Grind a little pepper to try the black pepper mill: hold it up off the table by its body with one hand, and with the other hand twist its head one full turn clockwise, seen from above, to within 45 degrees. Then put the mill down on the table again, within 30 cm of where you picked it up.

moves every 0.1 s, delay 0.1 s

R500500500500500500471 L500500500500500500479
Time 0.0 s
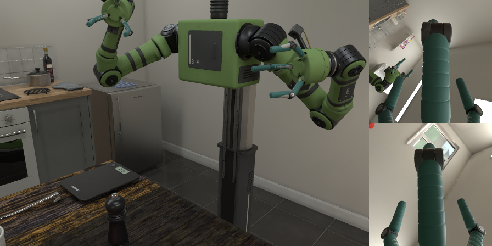C517 R451498466501519402597476497102e426546550 L546527427404507474526496404102e618570491

R500503500501499504500 L499502500
R500507500502498509500 L496504499499500500500
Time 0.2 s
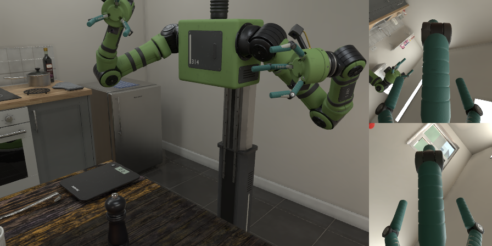C517 R451498466501519402597476497091e426546550 L546527427404507474526496404099e618570491

R499515499505496521500 L491510498497500499500
R498523499508493533500 L486517496495501498500
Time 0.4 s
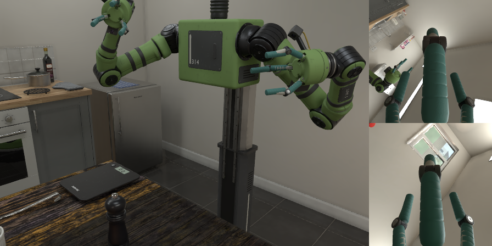C517 R451499466501521402598482498073e425546550 L546528427404507474526496404081e618570492

R498531498511490545500 L479525494493501497500
R498536498513487551500 L472533491492502497500
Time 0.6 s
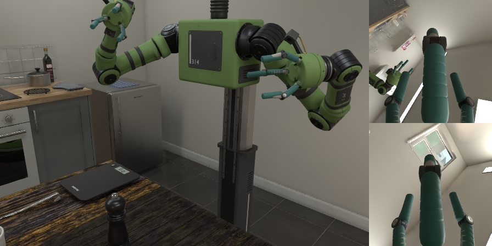C517 R451503465501525403600502501073e424545553 L543531426404507474525492404081e617571492

R498538498514484554500 L466540490490502496500
R498538498515481554500 L461545488488502495500
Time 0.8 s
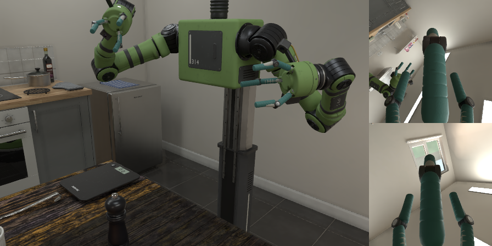C517 R450508465499531405597524507073e422542556 L540535425404508474525489404081e615573492

R497537498515479554500 L458547488487502495500
R498536498515476553500 L457548487487502495500
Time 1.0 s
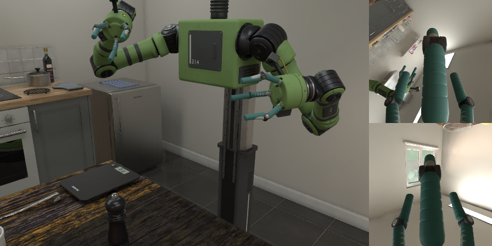C517 R450516465498540408578558523073e420539559 L532544423403509475523480405081e611575492

R498535499516474552500 L456549488487502495500
R498535499517473551500 L456549487487502495500
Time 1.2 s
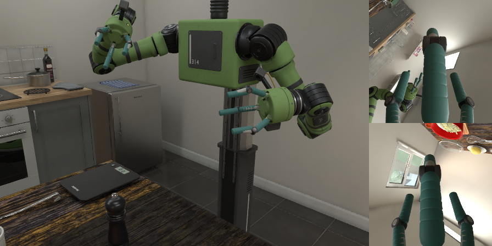C517 R450522464497547412553576538073e419536561 L525552421403509476521472406081e607578491

R498535499517471549500 L456549487487502495500
R498534499517469548500 L456548487486502495500
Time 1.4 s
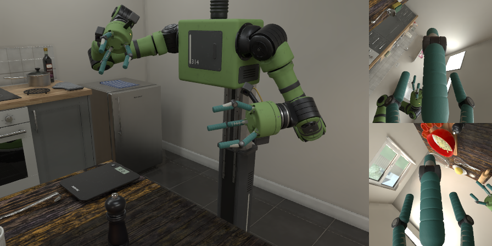C517 R449526464496552415530582549073e418533562 L519558419403510476519466408081e603581490

R498533499517466546500 L456549487486503494500
R498533499518464545500 L456549487485503494500
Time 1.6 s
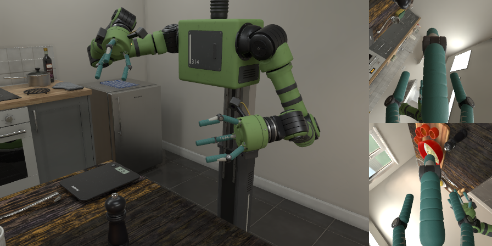C517 R449533464494561421489579561073e417530561 L510568416403511477516457411081e598583488

R498533499518463544500 L457549487485503494500
R499532499518461543500 L458550487485503494500
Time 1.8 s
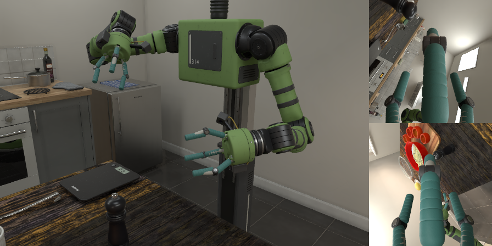C517 R449538464493565425465569563073e417528561 L504574415403512478514451414081e593585486

R499531499519460541500 L459550488484503494500
R499531499519458539500 L459551488483504494500
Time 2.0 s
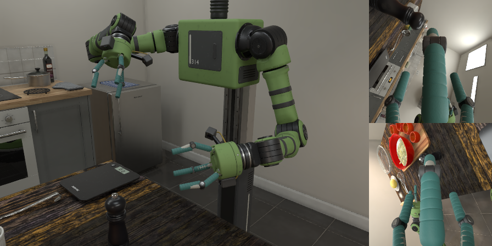C517 R448544464492572431430545556073e417525559 L495585412403513479509441420081e587586484

R498531499520457537500 L462551489482504494500
R498531500520456535500 L466550490482504494500
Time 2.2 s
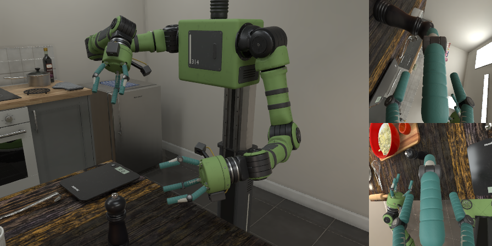C517 R448550463490578438411521540073e417523557 L488593410403514480505433426081e581587482

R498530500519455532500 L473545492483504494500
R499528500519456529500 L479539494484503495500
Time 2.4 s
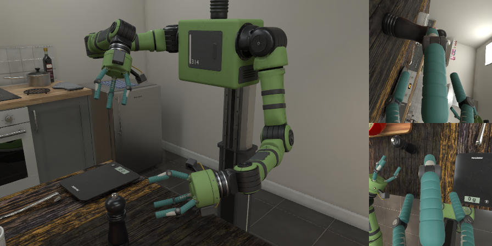C517 R448555463489583445401498517073e417521554 L483602408403515481501426433081e575588480

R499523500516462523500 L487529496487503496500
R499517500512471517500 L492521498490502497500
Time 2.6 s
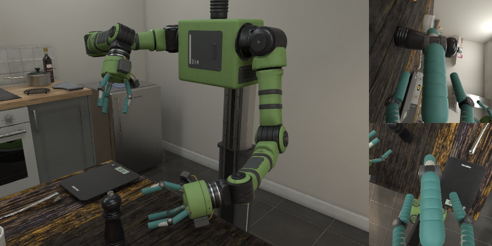C517 R448560463489586451402482491073e418519552 L479608407403516482498420440081e570588478

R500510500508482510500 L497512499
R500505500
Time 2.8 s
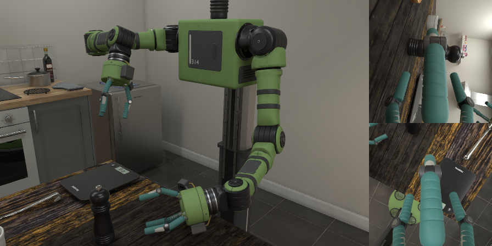C517 R447562463488588454406475476073e419518549 L478611407403517482496417444081e567587477

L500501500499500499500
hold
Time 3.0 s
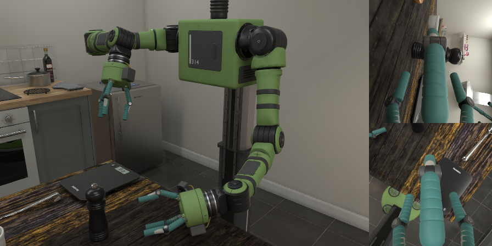C517 R447563463488589456409472468073e419518548 L478612407403517482495416446081e566587477

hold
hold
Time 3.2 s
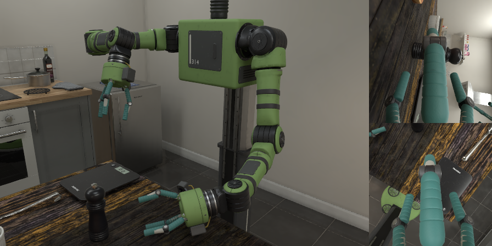C517 R447563463488589457409472468073e419518548 L478612407403517482495416446081e566587477

L492502504500502500500
L482505510500505500500
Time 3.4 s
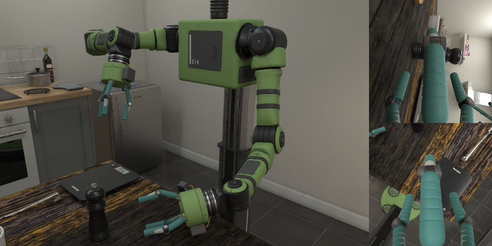C517 R447563463488589457409472468073e419518548 L478612407403517482495416446081e567587477

L465508518500511500500
L452511522501515500500
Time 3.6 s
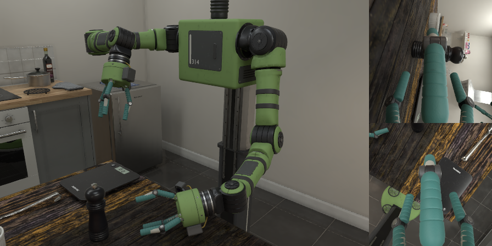C517 R447563463488589457409472468073e419518548 L475613409403517485493416447081e565587476

L443508520500515500500
L441506514500512500500
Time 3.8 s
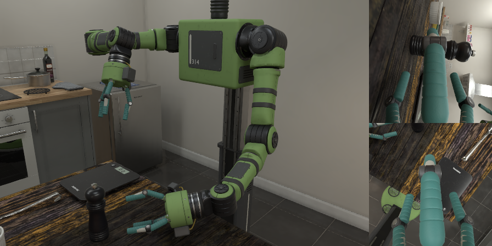C517 R447563463488589456409472469073e419518548 L466615412402517494489416447081e560586473

L447502508500507499500
L457501504
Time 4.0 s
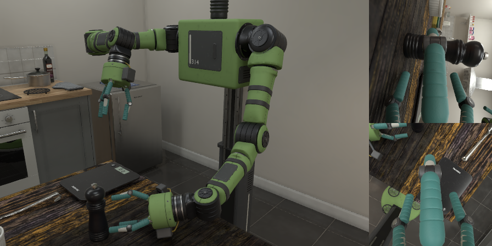C517 R447563463488589457409472469073e419518548 L456616415401517501485416448081e552583469

L470500502500501499500
L481500501
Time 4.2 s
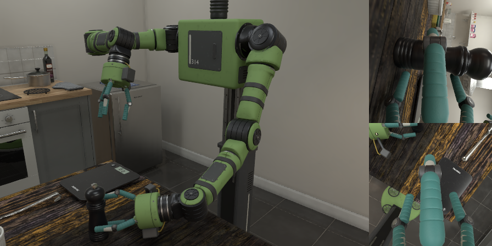C517 R447563463488589457409472469073e419518548 L449616415402517502484416448081e545580466

L490500500
hold
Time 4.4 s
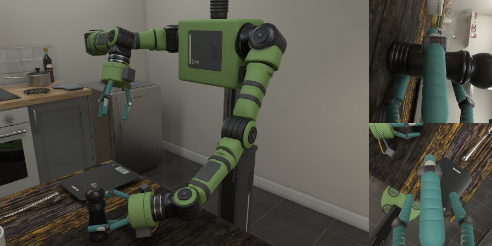C517 R447563463488589456409472469073e419518548 L446616415402517503484416448081e541578465

hold
hold
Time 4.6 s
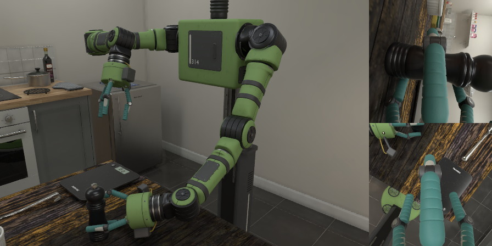C517 R447563463488589456409472469073e419518548 L445616415402517503484416448081e540577464

hold
L500500500500500500460
L500500500500500500460
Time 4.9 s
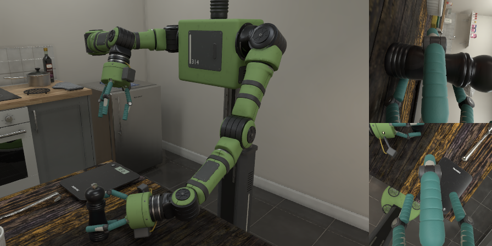C517 R447563463488589456409472469073e419518548 L445616415402517503484416448081e540577464

L500500500500500500460
L500500500500500500460
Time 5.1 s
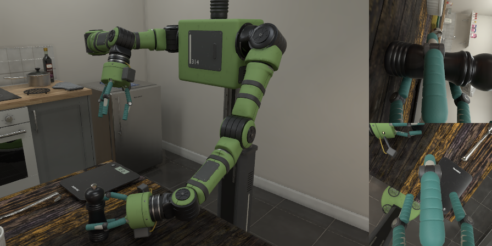C517 R447563463488589456409472469073e419518548 L445616415402517503484416448063e540577464

L500500500500500500490
L500500500500500500490
R501501500 L500497500499500500490
R502501498 L501491501498501500500
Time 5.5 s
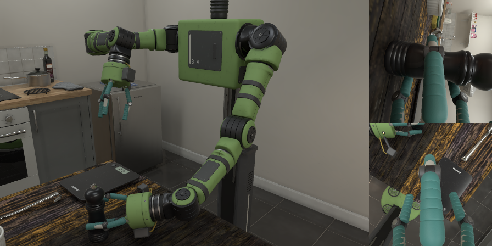C517 R447563463488589457409472469073e419518548 L445616415402517503484416448062e540577464

R504502495 L501483504495504500500
R507503491 L502478509489509500500
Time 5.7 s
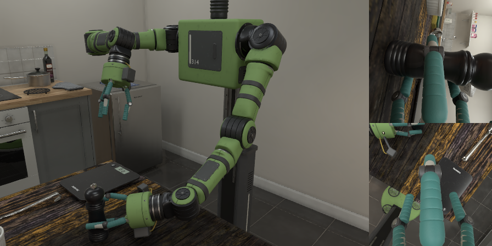C517 R447563463488589457409472468073e419518548 L445615415402518503483416449062e541577465

R511505487 L504475515484513500500
R514508482 L505476522482516500500
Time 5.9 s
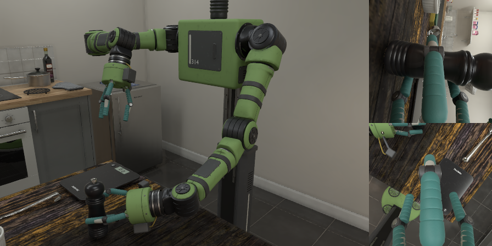C517 R448564462488589457409472468073e420518547 L445612416402518505482413453062e543578465

R515511479 L507477528481516501500
R514513478 L508479534481517502500
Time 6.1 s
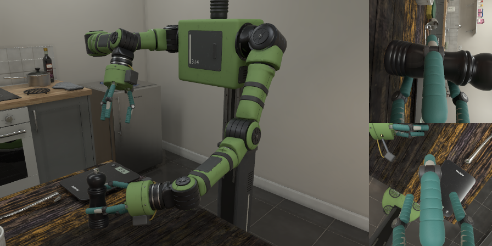C517 R450565460488589457409472469073e421518544 L446609418402519510479410462062e545579465

R511514480 L509483539482516503500
R508514483 L510485542483516503500
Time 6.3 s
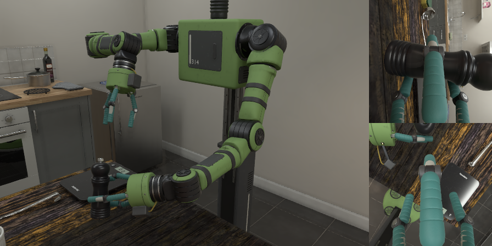C517 R452567456488589457409472468073e423519540 L447605423404520517476407474062e548580466

R504512488 L509489538486513503500
R502510493 L507492530490510502500
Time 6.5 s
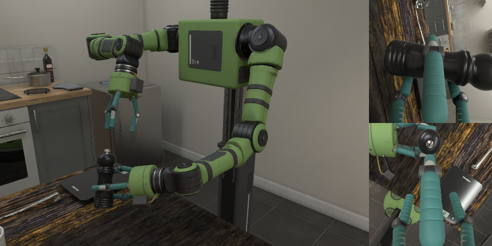C517 R454569453488589457409472468073e425521536 L448602430405521524475404486062e551582467

R500506496 L504496519495506502500
hold
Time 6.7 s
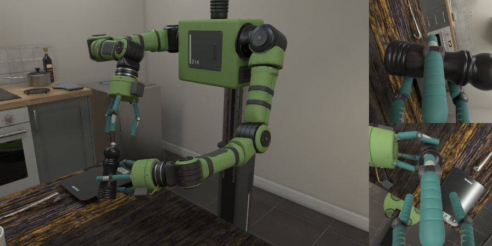C517 R455571450488589457409472469073e426522535 L450600437407522530476403498062e553583469

hold
L500499501500500500500
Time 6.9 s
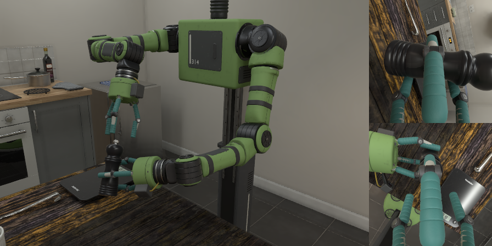C517 R455572450488589457409472469073e426522535 L451600439408522532477403500062e554584470

hold
hold
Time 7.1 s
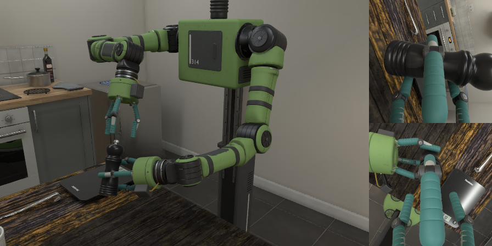C517 R455572450488589457409472468073e426522535 L451600440408522532477403500062e554584470

hold
R499504498
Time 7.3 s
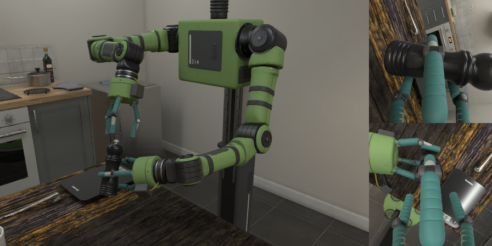C517 R455572450488589456409472468073e426522535 L451599440408522532477403500062e554584470

R498510494
R497520489500501499500
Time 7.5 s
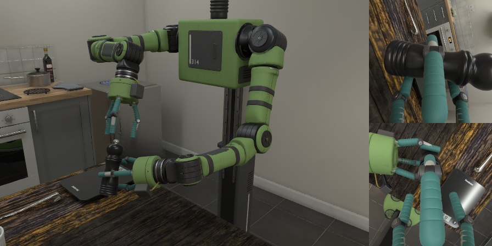C517 R455573450488589456409472469073e426522535 L451599440408522532477403500062e554584470

R496526485
R496525486
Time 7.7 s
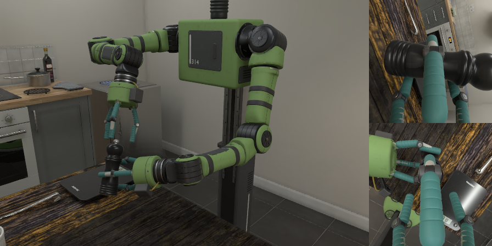C517 R454575448488589457409472469073e427523534 L451599440408522532477403500062e554584470

R498518490
R499509495
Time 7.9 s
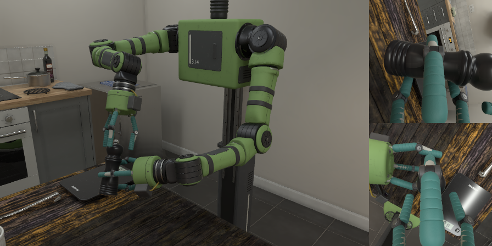C517 R454581445488589457409473469073e428526532 L451599440408522532477403500062e554584470

hold
hold
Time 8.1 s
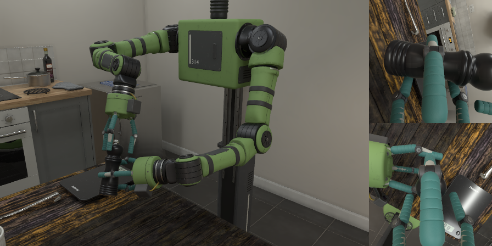C517 R453582444488589457409473469073e429527532 L451599440408522532477403500062e554584470

hold
hold
R500500500500500500460
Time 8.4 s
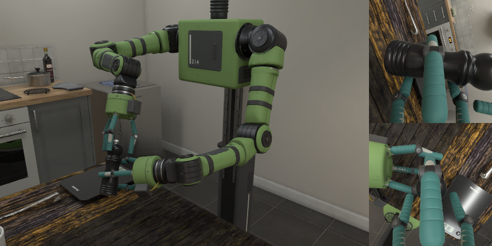C517 R454582444488589457409473469073e429527532 L451599440408522532477403500062e554584470

R500500500500500500460
R500500501500500500460
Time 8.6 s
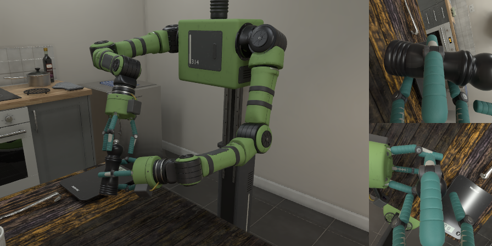C517 R453582444488589457409473469072e429527532 L451599440408522532477403500062e554584470

R500500501500500500460
R500500500500500500490
